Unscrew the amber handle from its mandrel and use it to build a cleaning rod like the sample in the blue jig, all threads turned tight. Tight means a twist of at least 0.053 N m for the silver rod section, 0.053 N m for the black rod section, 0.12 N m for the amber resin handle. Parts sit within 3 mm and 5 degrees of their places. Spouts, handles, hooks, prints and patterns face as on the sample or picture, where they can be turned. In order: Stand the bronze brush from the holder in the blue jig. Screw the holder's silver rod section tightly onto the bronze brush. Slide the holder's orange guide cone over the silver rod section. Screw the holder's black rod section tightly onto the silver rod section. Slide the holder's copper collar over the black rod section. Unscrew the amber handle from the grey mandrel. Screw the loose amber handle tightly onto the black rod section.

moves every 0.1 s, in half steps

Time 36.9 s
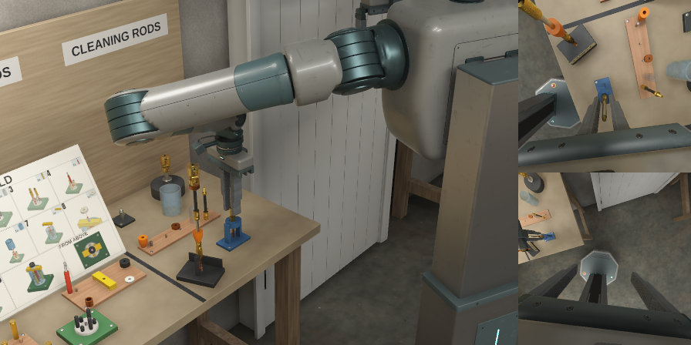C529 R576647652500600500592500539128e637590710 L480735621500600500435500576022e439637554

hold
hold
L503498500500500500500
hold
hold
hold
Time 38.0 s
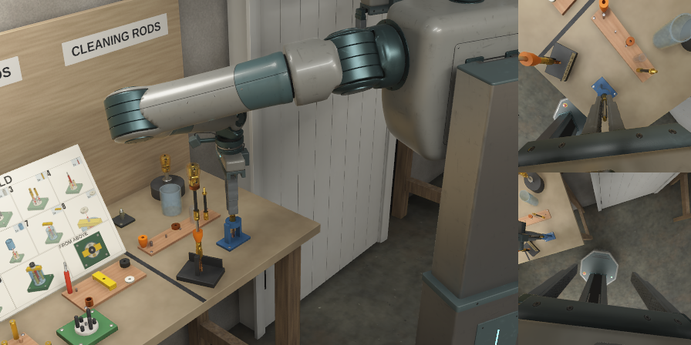C529 R576647652500600500592500539128e637590710 L480735621500600500485500599012e438636555

L503498500500650500500
L503498500500652500500
L503498500500654500500e496486510
L503498500500654500500
L503498500500652500500
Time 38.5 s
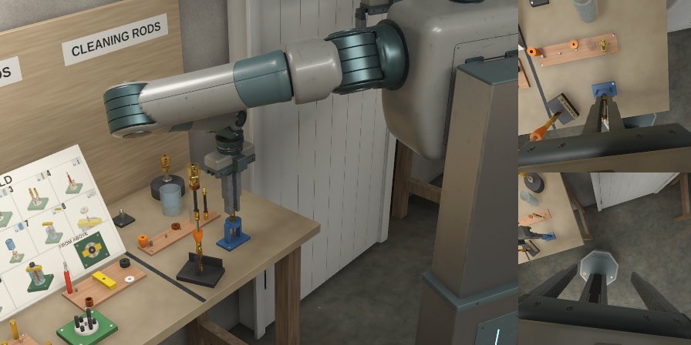C529 R576647652500600500592500539128e637590710 L480735621500600500577500563012e438634556

L503498500500652500500
L503498500501652499500e498486509
L503498500501654499500
L503498500501654499500
L503498500501654501500
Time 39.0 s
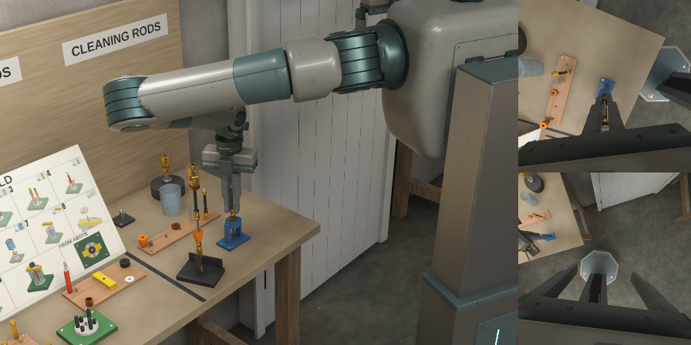C529 R576647652500600500592500539128e637590710 L480735621500600500597500475012e438631558

L503498500501652501500e498486514
L503498500501652501500
L503498500500652500500
L503498500500652500500
L503498500500654500500
